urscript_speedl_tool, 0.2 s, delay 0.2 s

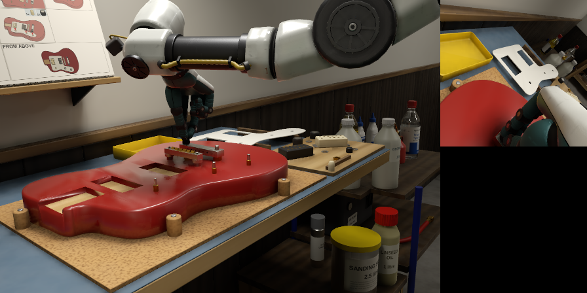R -75 163 798, -1 100 1, 37 -1 93, 0, tips 14 41 124, 23 48 125, 6 49 123, -9 40 61, -21 39 56. Base. Camera 258, -1 24 97, 100 4 0

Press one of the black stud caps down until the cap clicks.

speedl(in_tool([0.012, 0.009, -0.057, -0.02, 0.06, 0.01]), a=5)
rq_move(255)
set_thumb([0.000, 0.000, 0.000])
set_index([0.000, 0.000, 0.000])
set_middle([0.000, 0.000, 0.000])
set_ring([0.000, 0.000, 0.000])
set_little([-0.002, 0.005, -0.007])
set_base([0.000, 0.000, 0.00])
